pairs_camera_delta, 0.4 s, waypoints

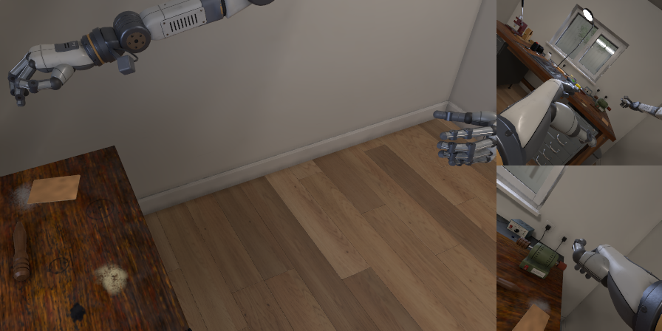R -395 -118 833, -55 75 37, -74 -24 -62, 0, tips 53 89 71, 21 67 126, 4 67 125, -13 61 121, -27 70 109. L 358 -72 829, -97 -10 24, 26 -46 85, 96, tips 15 12 123, 21 -106 124, 4 -106 125, -13 -107 122, -28 -104 102. Camera 1538, -1 -75 -66

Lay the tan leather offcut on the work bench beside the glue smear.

R: position x=+0 y=+77 z=+67 thumb thumb_x=+0 thumb_y=+0 thumb_z=+0 index index_x=+0 index_y=+0 index_z=-1 middle middle_x=+0 middle_y=+0 middle_z=+0 ring ring_x=+0 ring_y=+0 ring_z=+0 little little_x=+2 little_y=+0 little_z=+0 | L: position x=+0 y=+76 z=+68 rotation rx=+0.0 ry=+0.0 rz=-0.1
